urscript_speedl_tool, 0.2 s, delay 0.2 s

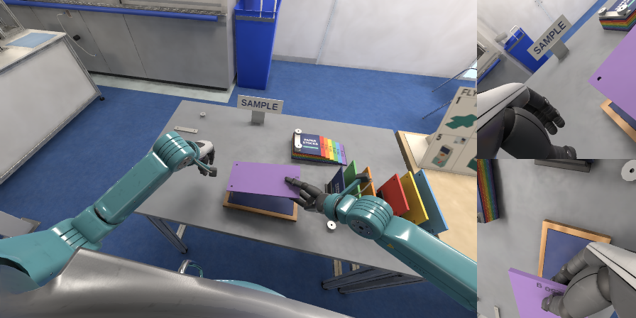R 150 509 302, -71 3 71, 4 100 0, 0, tips 15 37 124, 21 51 126, 4 53 125. L -103 527 373, 0 100 0, -22 0 -98, 29, tips 15 -25 125, 21 -69 125, 4 -69 126. Base. Camera 637, 0 79 61, 100 0 0

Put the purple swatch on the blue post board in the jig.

speedl(in_tool([-0.001, 0.055, -0.002, -0.03, 0.03, 0.07]), a=5) # right
rq_move(255) # right
set_thumb([0.000, 0.000, 0.000]) # right
set_index([0.000, 0.000, 0.000]) # right
set_middle([0.000, 0.000, 0.000]) # right
speedl(in_tool([0.000, 0.000, 0.000, 0.00, 0.00, 0.00]), a=5) # left
rq_move(177) # left
set_thumb([0.000, 0.000, 0.000]) # left
set_index([0.000, 0.000, 0.000]) # left
set_middle([0.000, 0.000, 0.000]) # left
set_base([0.000, 0.000, 0.00])
